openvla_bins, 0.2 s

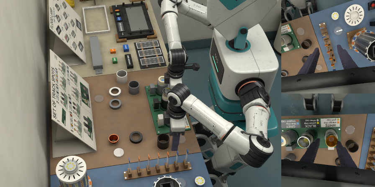R 143 31 1697, 0 68 74, 0 74 -68, 54. L 126 179 1455, 0 68 74, 4 74 -68, 59. Base. Camera 1422, 0 -68 -74

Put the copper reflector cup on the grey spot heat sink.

127 92 137 128 128 128 108 98 126 154 127 131 133 117 128 128 128
